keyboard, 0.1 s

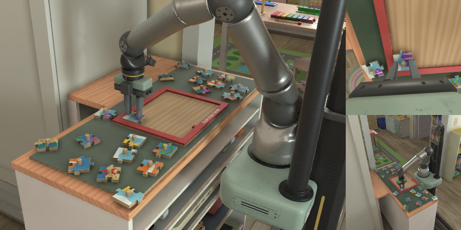R -106 603 1163, 0 100 0, 86 0 -51, 30. Base. Camera 643, 1 46 89, 100 -3 0

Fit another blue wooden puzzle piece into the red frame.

> a2 r7 q1
